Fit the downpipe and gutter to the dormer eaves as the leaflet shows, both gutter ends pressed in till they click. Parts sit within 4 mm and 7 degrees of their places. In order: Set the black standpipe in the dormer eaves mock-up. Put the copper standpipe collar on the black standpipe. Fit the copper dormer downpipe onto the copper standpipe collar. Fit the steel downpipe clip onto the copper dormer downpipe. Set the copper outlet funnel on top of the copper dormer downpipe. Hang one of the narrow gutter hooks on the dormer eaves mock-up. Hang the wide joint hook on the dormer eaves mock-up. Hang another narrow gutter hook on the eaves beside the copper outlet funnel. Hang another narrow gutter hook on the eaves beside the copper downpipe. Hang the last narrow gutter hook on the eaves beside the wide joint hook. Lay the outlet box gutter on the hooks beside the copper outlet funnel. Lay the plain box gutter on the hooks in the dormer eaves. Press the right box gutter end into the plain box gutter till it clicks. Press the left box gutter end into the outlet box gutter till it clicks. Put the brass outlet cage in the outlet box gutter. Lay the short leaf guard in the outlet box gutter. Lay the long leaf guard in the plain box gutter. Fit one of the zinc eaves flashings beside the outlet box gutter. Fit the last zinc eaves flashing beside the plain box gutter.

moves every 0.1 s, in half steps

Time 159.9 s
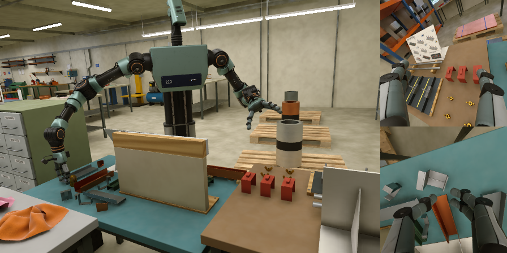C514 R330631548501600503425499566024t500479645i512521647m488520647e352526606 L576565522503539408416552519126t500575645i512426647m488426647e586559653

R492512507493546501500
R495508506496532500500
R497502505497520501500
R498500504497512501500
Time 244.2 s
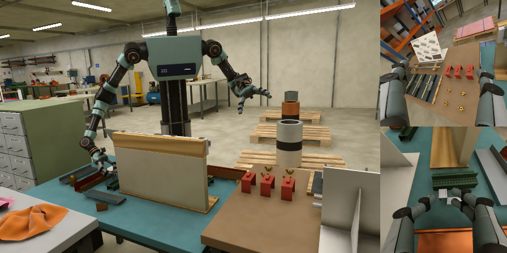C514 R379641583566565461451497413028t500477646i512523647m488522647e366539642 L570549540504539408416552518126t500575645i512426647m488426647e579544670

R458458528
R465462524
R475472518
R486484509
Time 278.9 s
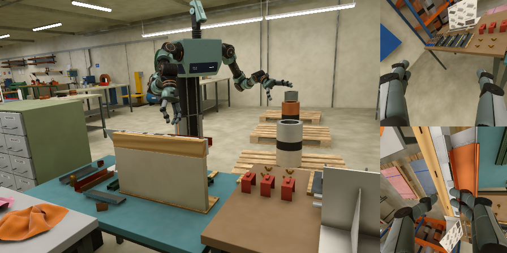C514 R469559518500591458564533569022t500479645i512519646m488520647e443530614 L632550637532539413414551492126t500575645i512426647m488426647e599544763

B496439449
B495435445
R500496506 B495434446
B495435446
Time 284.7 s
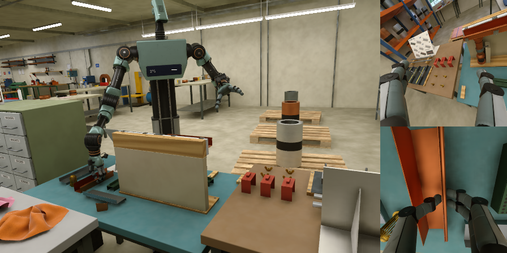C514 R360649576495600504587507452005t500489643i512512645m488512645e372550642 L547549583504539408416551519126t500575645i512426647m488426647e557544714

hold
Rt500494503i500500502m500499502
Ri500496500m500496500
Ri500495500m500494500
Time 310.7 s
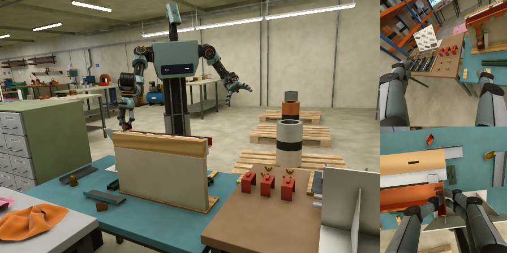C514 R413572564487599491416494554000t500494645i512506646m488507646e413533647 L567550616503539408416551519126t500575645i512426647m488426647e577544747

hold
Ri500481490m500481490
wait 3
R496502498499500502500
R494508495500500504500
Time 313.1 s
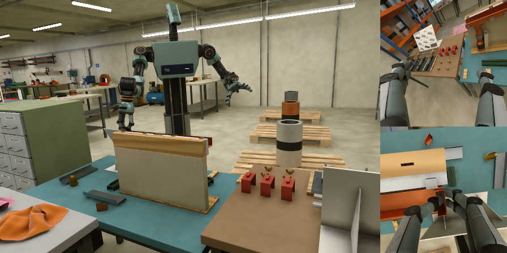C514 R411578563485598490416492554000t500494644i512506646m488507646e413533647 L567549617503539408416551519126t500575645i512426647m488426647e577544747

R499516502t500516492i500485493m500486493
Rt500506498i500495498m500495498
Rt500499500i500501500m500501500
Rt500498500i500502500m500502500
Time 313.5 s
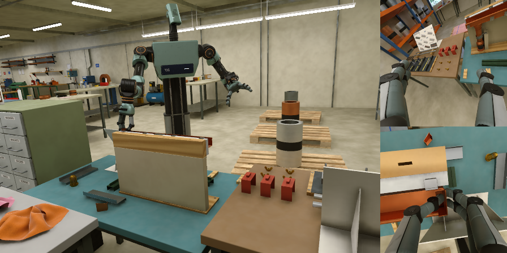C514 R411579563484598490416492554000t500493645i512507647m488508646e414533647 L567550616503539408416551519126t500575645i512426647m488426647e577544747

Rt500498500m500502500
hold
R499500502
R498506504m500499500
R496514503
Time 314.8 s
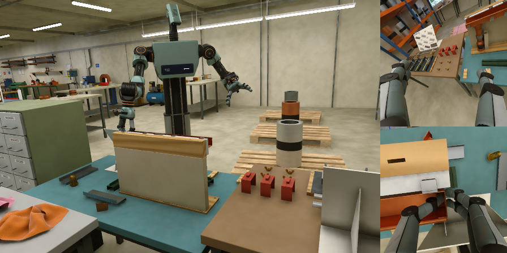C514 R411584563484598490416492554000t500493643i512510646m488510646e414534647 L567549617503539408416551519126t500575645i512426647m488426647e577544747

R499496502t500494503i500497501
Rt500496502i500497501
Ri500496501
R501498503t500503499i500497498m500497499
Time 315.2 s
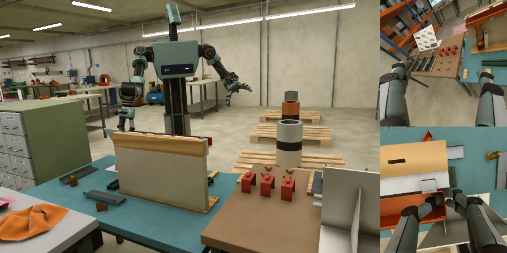C514 R411583563484598490416492554001t500490645i512508647m488511646e414534647 L567549616503539408416552519126t500575645i512426647m488426647e577544747

Rt500512494i500490495m500490496
Rt500521489i500484491m500483493
Rt500520488i500483490m500484492
Rt500515492i500486493m500489495
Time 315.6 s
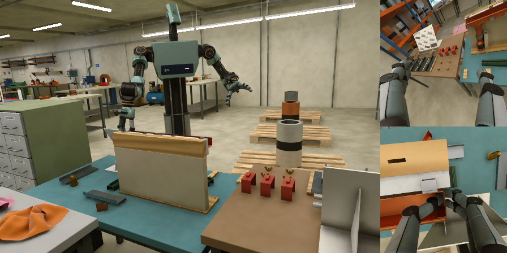C514 R411584563484598490416491554000t500493643i512506646m488507645e414534647 L567550616503539408416552519126t500575645i512426647m488426647e577544747

Rt500512494i500488494m500490496
hold
R499492502
R499488502
hold
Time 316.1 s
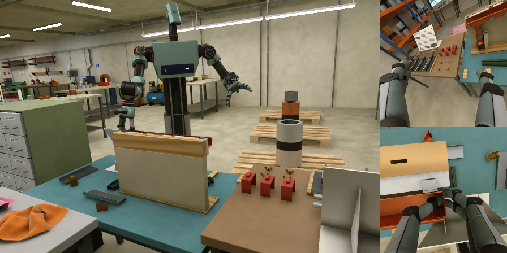C514 R411583563484598490416491554000t500493644i512506646m488507645e414534647 L567549616503539408416552519126t500575645i512426647m488426647e577544747

R499494502
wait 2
Rt500514493i500487494m500489495
Rt500517491i500485493m500487494
Rt500519490i500484492m500485493
Rt500520489i500483491m500484492
Ri500482491
R498500504
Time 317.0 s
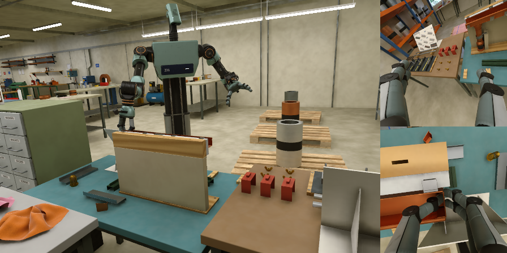C514 R411582562484598490416491554000t500493644i512506646m488507645e414534647 L567550616503539408416551519126t500575645i512426647m488426647e577544747

R498506504t500515492i500486493m500488494
Rt500505498i500495498m500496498
Rt500499500i500501500m500501500
Rt500498500i500502500m500502500
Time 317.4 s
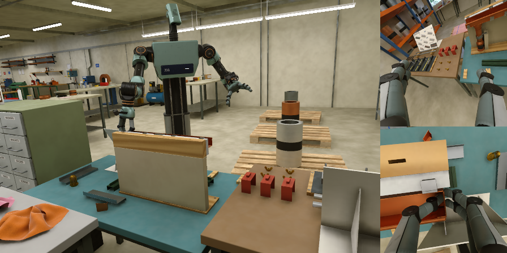C514 R411583563484598490416491554000t500492644i512506646m488508645e414534647 L567549616503539408416552519126t500575645i512426647m488426647e577544747

Rt500497500i500503500m500503500
Rt500496500i500504500m500504500
Rt500492501i500508500m500507501
hold
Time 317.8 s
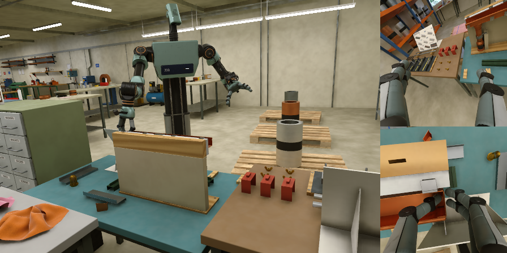C514 R411583563484598490416491554009t500486645i512512646m488513646e414534647 L567550616503539408416552519126t500575645i512426647m488426647e577544747

Ri500506500
Rt500496501
R501496503
R501478503t500499500m500501500
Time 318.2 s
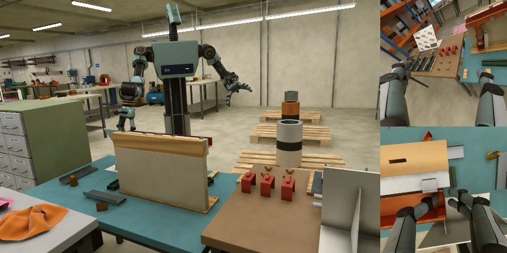C514 R411583563484598490416491554016t500482645i512516646m488516646e414534647 L567550616503539408416551519126t500575645i512426647m488426647e577544747

R503458504
R503444504
R504444506
R502452505
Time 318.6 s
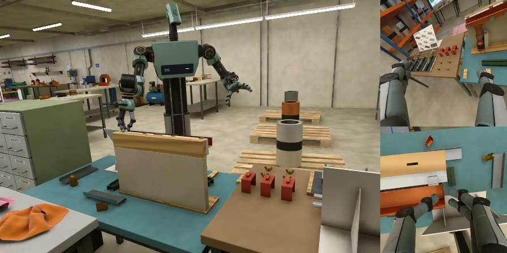C514 R412572563484598490416492554017t500482645i512517646m488516646e414533647 L567549616503539408416551519126t500575645i512426647m488426647e577544747

R501468503
R499486502
hold
hold
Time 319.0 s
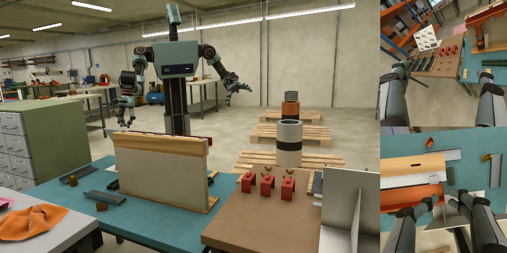C514 R412570563484598490416492554017t500482645i512517646m488516646e414532646 L567550616503539408416551519126t500575645i512426647m488426647e577544747

R475496510498486499500t500497500i500503500m500503500
R451494517496470498500
R432492528496452498500
R421494536499440497500
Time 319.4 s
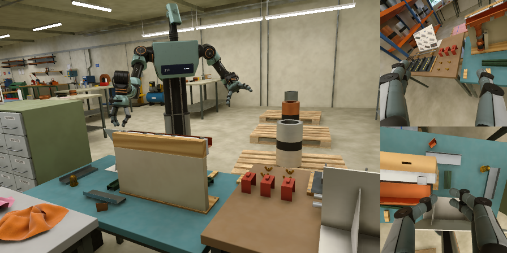C514 R402569567488598485405493532022t500479645i512519646m488519646e405535650 L567550616503539408416551519126t500575645i512426647m488426647e577544747

R412506545502430496500
R413522547506424496500
R413544547508424497500
R408560547506424496500
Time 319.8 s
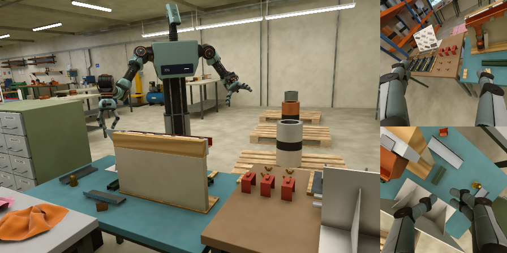C514 R384575576498599485402494479023t500479645i512520647m488519646e384537661 L567549617503539408416552519126t500575645i512426647m488426647e577544747

R408566547502426496500
R409566550498424499500
R423558546494430499500
R439550541493442496500
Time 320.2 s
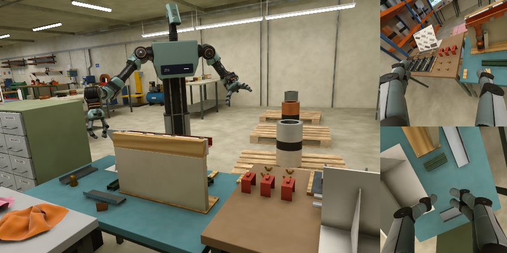C514 R367588585507599485426495434023t500479645i512520647m488519646e368534673 L567549617503539408417552519126t500575645i512426647m488426647e577544747

R454540533494456495500
R468528524496472494500
R482514513497486496500
hold
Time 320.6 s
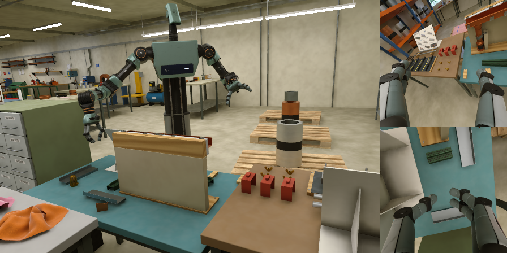C514 R361594589513598484438495421023t500479645i512520647m488519646e362531677 L567549616503539408416552519126t500575645i512426647m488426647e577544747

hold
hold
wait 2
R503498504
hold
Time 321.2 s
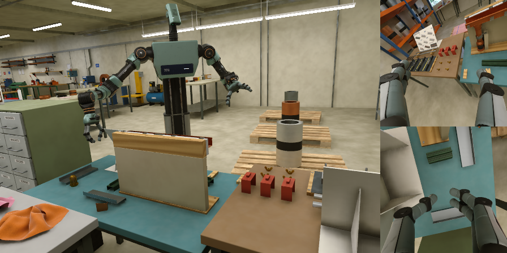C514 R361594589513598484438495421023t500479645i512520646m488519646e362531678 L567549616503539408416552519126t500575645i512426647m488426647e577544747

hold
hold
B502498502
B509493509
B519485519
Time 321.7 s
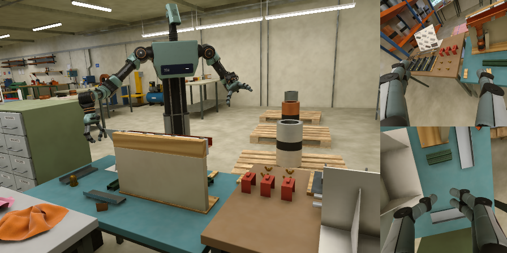C514 R362594587513598484439495421023t500479645i512520647m488519646e362531675 L567549617504539408416552518126t500575645i512426647m488426647e576544747

R500502496 B529478529
B537471537
B545466545
B550462549
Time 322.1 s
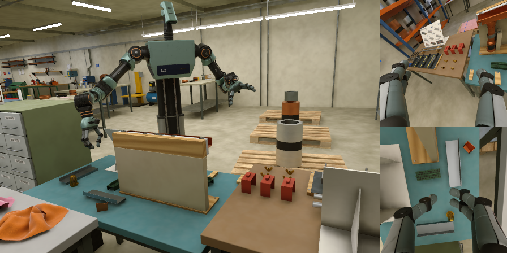C514 R370594560514598485447495415023t500479645i512520647m488519646e361531648 L571549610513539409415552510126t500575645i512426647m488426647e566544741

B554460552
B556459554
B553462552
B550463550
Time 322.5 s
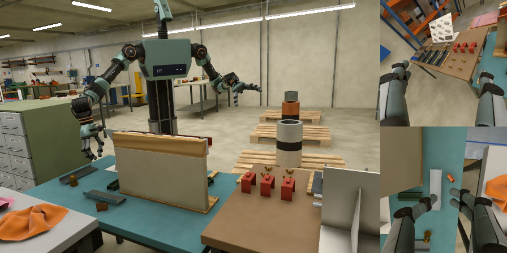C514 R388595516517598488462495407023t500479645i512520647m488519646e364531607 L578549599528539412414552495126t500575645i512426647m488426647e553544729

B544467545
B538471538
B529478529
B520485520
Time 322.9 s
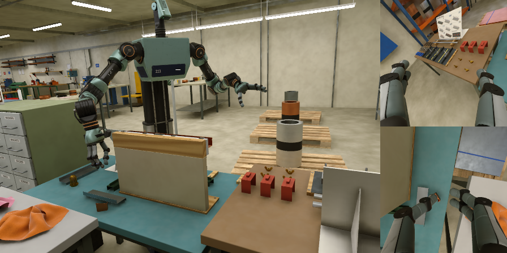C514 R402594494518598490471495404023t500479645i512520647m488519646e370531577 L583550594537539416415552487126t500575645i512426647m488426647e545544721

B508493509
hold
hold
hold
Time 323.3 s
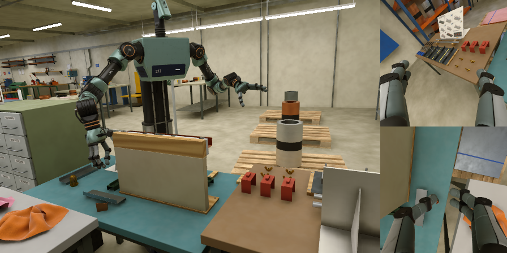C514 R404594492518598490473495404023t500479645i512520647m488519646e370531573 L583549595538539416416552486126t500575645i512426647m488426647e544544720

hold
hold
hold
hold
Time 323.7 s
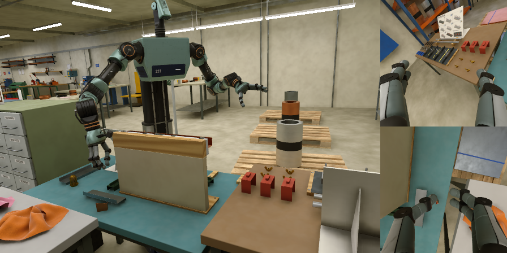C514 R405594490518598490473495404023t500479645i512520647m488519646e371531573 L584550594538539416415551486126t500575645i512426647m488426647e543544719

hold
R500496506
R500502503 L500504503
R500516500e504518499 L501516502e499520496
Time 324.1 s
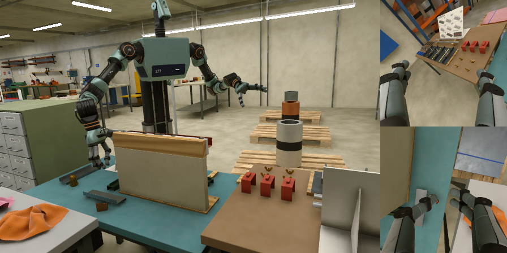C514 R404595491518598490473495404023t500479645i512520647m488519646e371531573 L584550595538539416416552486126t500575645i512426647m488426647e543544719

R500532500e502534499 L500532500e502534499
R501544502e502546499 L501544502e500546500
R500550503e506548500 L500550503e493548498
R500546503e504546499 L498548504e493546498
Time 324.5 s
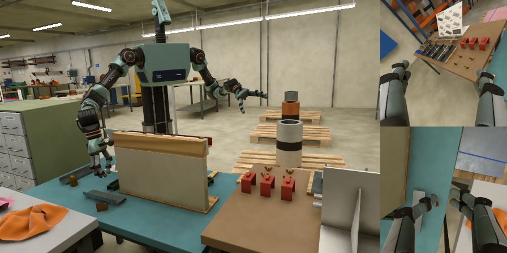C514 R405605491518598490473495404023t500479645i512520647m488519646e372539573 L584560594538539416415552486126t500575645i512426647m488426647e542553719

R500544503e503546500 L498546504e496546498
R500540503e502544499 L500540503e500544497
R500540503e502544499 L501542502e500544497
R500538503e500542500 L501540502e502542499
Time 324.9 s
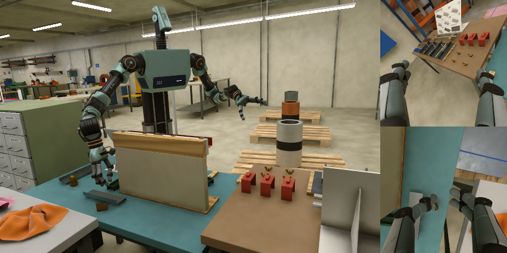C514 R405614491518598490473495404023t500479645i512520647m488519646e372549573 L584569594538539416416552486126t500575645i512426647m488426647e542562719

R498540501e502544499 L500542503e499544498
R498538501e502542499 L498538504e500542500
R500538503e502542499 L500538503e502542499
R500540503e502544499 L500540503e502544499
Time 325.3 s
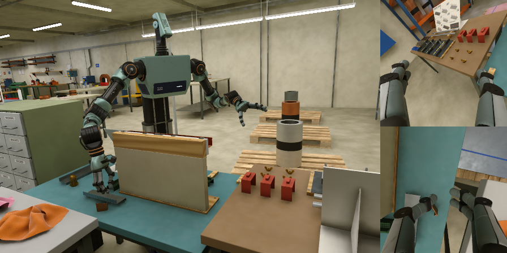C514 R404623491518598490473495404023t500479645i512520647m488519646e372557573 L584578595538539416416552486126t500575645i512426647m488426647e542571719

R500534503e499542498 L500534503e506542498
R500518503e496530498 L500520503e510530499
R500506503
L500498503
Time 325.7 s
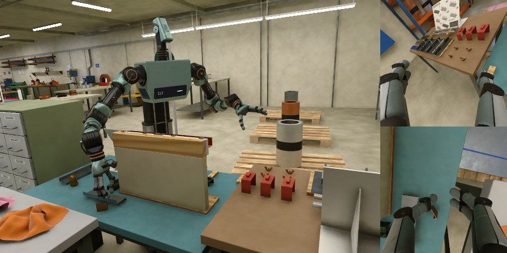C514 R405626491518598490473495404023t500479645i512520647m488519646e371564573 L584582595538539416415552486126t500575645i512426647m488426647e543577719

hold
hold
hold
R486506512501488504500
R474516525503474510500
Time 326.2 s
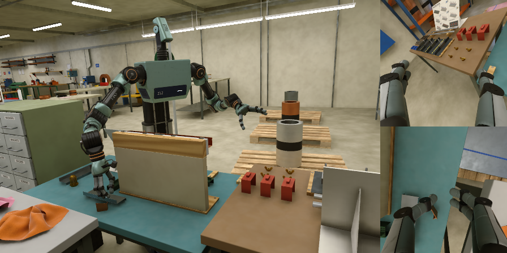C514 R404627492517598491476495403023t500479645i512520646m488519646e371564573 L584582595538539416415552486126t500575645i512426647m488426647e543577719

R461526538506460516500
R455532546507452520500
R454532547508450519500
R460528542509456516500
